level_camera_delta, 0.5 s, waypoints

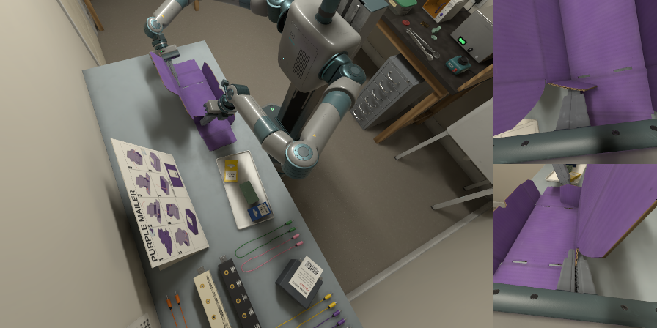R -235 924 779, 40 56 -72, -90 8 -43, 2. L -94 914 572, -54 84 4, 79 49 37, 0. Base. Camera 960, 10 92 38, 99 -11 0

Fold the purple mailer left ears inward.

R498510501501501501498 L462504552508500484500 B500500500
